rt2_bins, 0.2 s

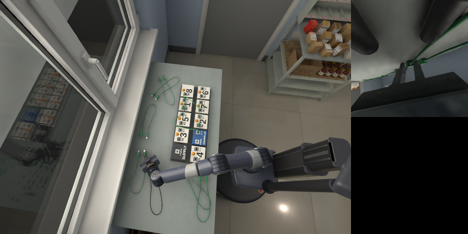R 788 70 795, 53 -62 -57, 76 65 0, 22. Base. Camera 559 245 1935, 5 -38 -93, -99 -13 -1

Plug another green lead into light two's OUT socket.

0 128 128 128 128 128 128 255 128 128 128
